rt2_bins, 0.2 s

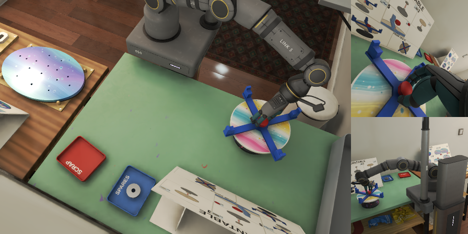R 278 477 112, 0 0 -100, 74 -67 0, 33, tips 13 16 105, 18 62 105, 4 62 105. Base. Camera 759 361 851, -44 -18 -88, -42 91 3

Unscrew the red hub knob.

0 128 128 128 129 128 184 211 130 143 123 127 119 125 128 123 126 128 128 128
